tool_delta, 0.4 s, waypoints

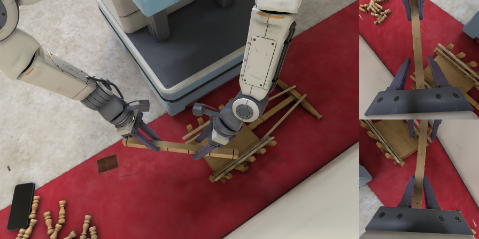R -142 664 246, 46 85 -25, -14 -20 -97, 21. L -14 662 228, -50 86 -11, 14 20 97, 48. Camera 875, -9 89 44, 99 10 0

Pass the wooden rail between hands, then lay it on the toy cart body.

R500500500500500500479 L500500500500500500452
